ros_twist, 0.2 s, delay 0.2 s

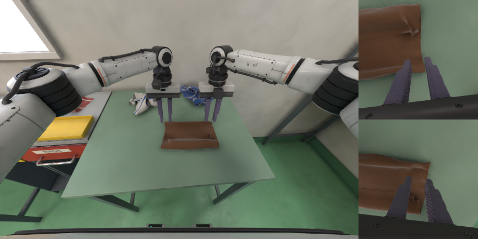R 524 -145 906, -21 -1 -98, 2 -100 1, 26. L 520 61 905, -21 0 -98, -3 100 1, 26. Base. Head 0 48. Camera 149 0 1316, 67 0 -74, 0 -100 0

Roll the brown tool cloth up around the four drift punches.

right_twist: {linear: {x: 0.026, y: 0.005, z: -0.003}, angular: {x: 0.02, y: -0.22, z: 0.00}}
right_gripper: {position: 0.026}
left_twist: {linear: {x: 0.027, y: 0.000, z: -0.001}, angular: {x: 0.00, y: -0.22, z: 0.00}}
left_gripper: {position: 0.026}
cmd_vel: {linear: {x: 0.000, y: 0.000}, angular: {z: 0.00}}
head: {pan: 0.00, tilt: 0.00}
